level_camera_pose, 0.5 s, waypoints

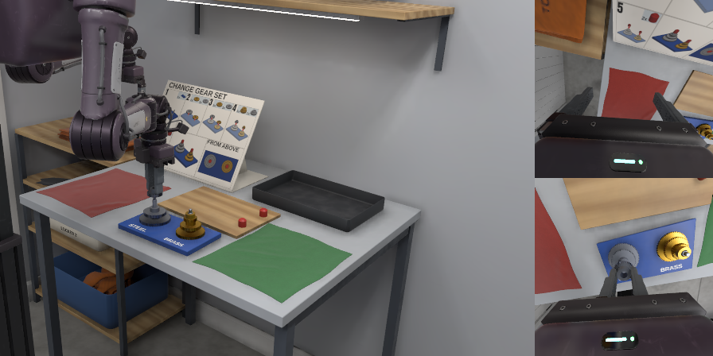R -265 563 1378, 0 100 0, 73 0 -69, 24. L -422 444 1767, 0 100 0, 88 0 -48, 110. Base. Camera 674, 2 36 93, 100 -5 0
R434641594500600500573500431024 L395611692500600500588500452110 B500500500

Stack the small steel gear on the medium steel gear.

R433645594500600500573500431012
